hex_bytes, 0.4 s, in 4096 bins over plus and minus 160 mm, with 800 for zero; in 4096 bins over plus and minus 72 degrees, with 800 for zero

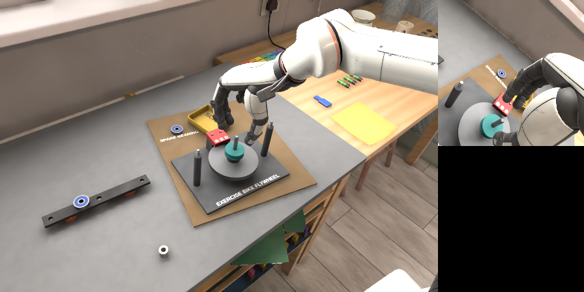R 78 492 555, 0 100 0, -68 0 74, 53, tips 21 30 177, 34 103 178, 9 104 178, -14 57 94, -31 55 85. Base. Camera 641, 5 70 71, 100 -7 0

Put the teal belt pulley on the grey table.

7FB805A6F8008008009C7800800800800800800800800800800800800800800800800800800
